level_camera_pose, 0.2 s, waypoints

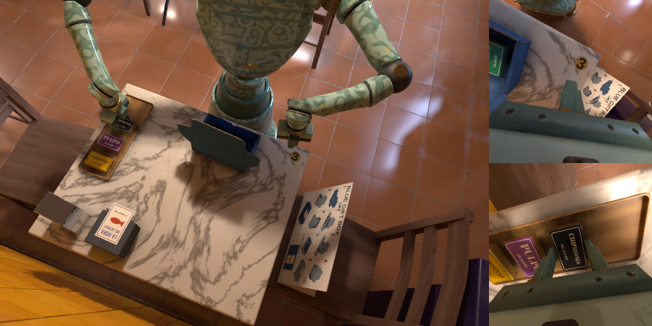R -374 1080 612, 0 100 -1, 37 1 93, 53. L 246 980 499, 10 100 -1, 99 -10 -14, 0. Base. Camera 1857, 8 92 39, 100 -8 0
R406770403500600499537501593053 L561745375510600499599490486000 B500500500

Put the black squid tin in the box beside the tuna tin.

R406760403500600499537501593043 L561745374
